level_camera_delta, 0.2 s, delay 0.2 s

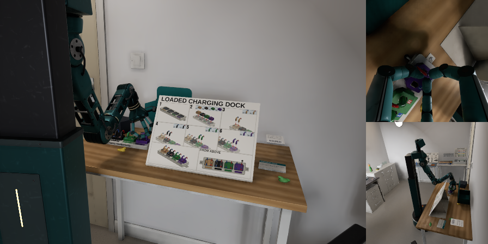R -163 400 1139, 39 87 -29, -6 -29 -96, 9, tips 0 -14 136, 11 6 136, -11 6 135. Base. Camera 446, 1 27 96, 100 -3 0

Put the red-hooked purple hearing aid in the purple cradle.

R500503500500500500498t500501499i499499499m501500500 B500500500
